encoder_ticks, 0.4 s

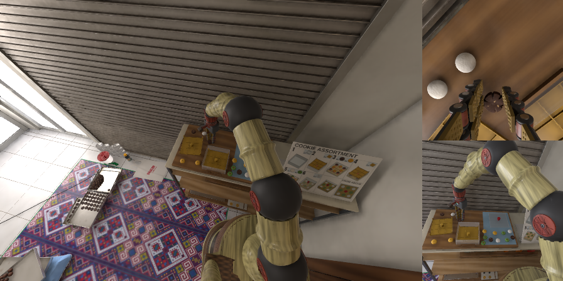R joints -25 41 25 71 0 43 71, 642 281 65, 0 0 -100, -71 -70 0, 29. Torso joints 301. Base. Camera 39 184 945, 56 9 -83, 15 -99 -1
1759,2518,2329,2859,2043,2538,2856,29,301,0,0,2048

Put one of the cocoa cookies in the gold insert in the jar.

1739,2378,2356,2983,2059,2532,2928,25,301,0,0,2048
